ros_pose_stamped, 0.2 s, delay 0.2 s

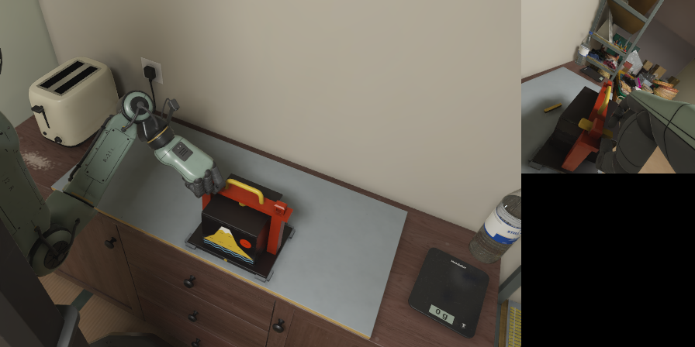R 324 -293 999, 2 -17 -99, -54 -83 13, 12, tips 22 34 128, 23 78 130, 8 52 83, -13 50 73. Base. Camera -374 -378 1798, 69 -5 -72, 0 -100 7
pose: {position: {x: 0.3242, y: -0.2931, z: 0.9995}, orientation: {x: 0.956, y: -0.282, z: 0.036, w: 0.078}}
gripper: {position: 0.0125}
thumb: {thumb_x: 0.0219, thumb_y: 0.0335, thumb_z: 0.1285}
index: {index_x: 0.0233, index_y: 0.0779, index_z: 0.1302}
middle: {middle_x: 0.0084, middle_y: 0.0523, middle_z: 0.0835}
ring: {ring_x: -0.0135, ring_y: 0.0502, ring_z: 0.0728}
base: {forward: 0.0000, left: 0.0000, turn_left: 0.000}

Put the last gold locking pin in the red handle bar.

pose: {position: {x: 0.3169, y: -0.2969, z: 1.0254}, orientation: {x: 0.965, y: -0.248, z: 0.017, w: 0.080}}
gripper: {position: 0.0113}
thumb: {thumb_x: 0.0218, thumb_y: 0.0347, thumb_z: 0.1285}
index: {index_x: 0.0231, index_y: 0.0783, index_z: 0.1300}
middle: {middle_x: 0.0084, middle_y: 0.0521, middle_z: 0.0881}
ring: {ring_x: -0.0135, ring_y: 0.0489, ring_z: 0.0798}
